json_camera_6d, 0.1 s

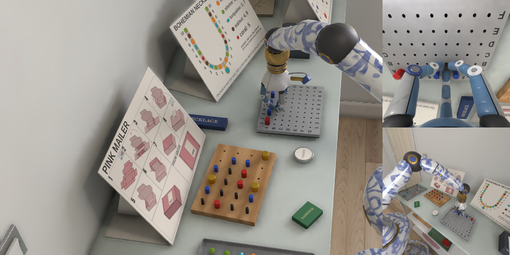R 272 -70 1761, 10 72 68, -69 55 -48, 10, tips 0 -15 146, 11 6 146, -10 6 146. Camera 2017, -10 -73 -67
{"arm": {"position": [0.272, -0.070, 1.761], "rotation": [0.720, 0.422, -0.551, -0.687, 0.546, -0.480], "gripper": 0.010, "thumb": [0.000, -0.015, 0.146], "index": [0.011, 0.006, 0.146], "middle": [-0.010, 0.006, 0.146]}}

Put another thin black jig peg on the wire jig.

{"arm": {"position": [0.271, -0.079, 1.752], "rotation": [0.720, 0.422, -0.551, -0.687, 0.546, -0.480], "gripper": 0.027, "thumb": [0.000, -0.021, 0.146], "index": [0.018, 0.011, 0.146], "middle": [-0.019, 0.010, 0.147]}}
